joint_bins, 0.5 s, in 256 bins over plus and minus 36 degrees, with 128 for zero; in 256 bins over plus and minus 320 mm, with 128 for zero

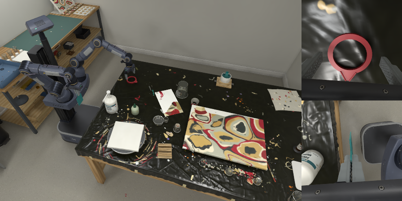R joints -2 -7 4 104 -20 85 -80, 331 -272 266, 0 0 -100, -100 3 0, 2. L joints -1 47 -10 67 -14 65 -22, 594 272 64, 0 0 -100, 39 92 0, 110. Torso joints 410. Base. Camera 1179 -1257 1441, -16 66 -74, 97 23 -1

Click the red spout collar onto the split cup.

128 128 128 128 128 128 128 0 131 144 128 123 128 118 130 254 128 128 128 128
